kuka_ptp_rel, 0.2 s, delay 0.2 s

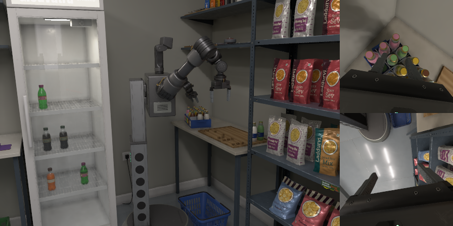R joints 148 40 -125 128 -69 37 -115, 397 -289 1203, -1 0 -100, 96 28 -1, 110. L joints 109 86 -116 78 -50 -17 -62, 488 792 1025, 47 40 -78, 65 -76 0, 52. Torso joints 787. Base. Camera -184 -2096 1499, 14 97 -20, 99 -15 -2

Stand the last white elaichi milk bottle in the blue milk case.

R: PTP_REL {A1 -0.05, A2 -0.01, A3 -0.04, A4 -0.08, A5 -0.01, A6 -0.02, A7 -0.08}
L: PTP_REL {A1 -1.79, A2 -3.89, A3 1.30, A4 3.88, A5 -0.12, A6 -0.83, A7 1.68}
